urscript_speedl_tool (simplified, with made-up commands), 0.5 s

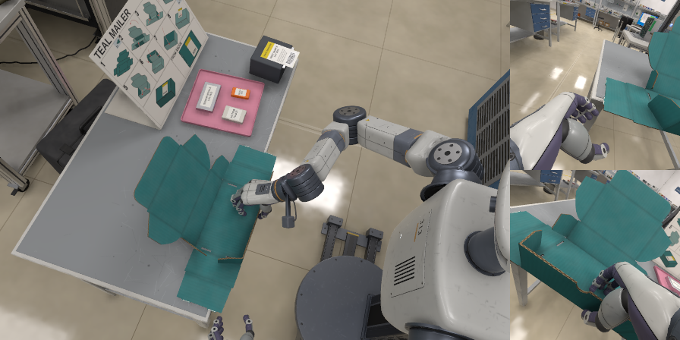R 59 978 352, -8 99 -11, -97 -5 23, 39, tips 16 18 124, 21 64 125, 4 81 124, -12 75 122, -28 73 109. L 16 1007 70, -1 64 77, 99 -12 11, 52, tips 15 -13 125, 21 -80 125, 4 -81 125, -12 -81 122, -27 -83 109. Base. Camera 994, 6 89 44, 100 -7 0

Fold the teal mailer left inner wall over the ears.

right: speedl(in_tool([0.000, 0.000, 0.000, 0.00, 0.00, 0.00]), a=5)
right: rq_move(147)
right: set_thumb([-0.001, -0.008, 0.001])
right: set_index([0.000, 0.004, 0.001])
right: set_middle([0.000, 0.002, 0.000])
right: set_ring([0.000, 0.000, 0.000])
right: set_little([0.000, 0.000, 0.000])
left: speedl(in_tool([0.067, 0.013, 0.007, 0.03, 0.00, 0.12]), a=5)
left: rq_move(115)
left: set_thumb([0.000, 0.000, 0.000])
left: set_index([0.000, 0.000, 0.000])
left: set_middle([0.000, 0.000, 0.000])
left: set_ring([0.000, 0.000, 0.000])
left: set_little([0.000, 0.000, 0.000])
set_base([0.000, 0.000, 0.000])
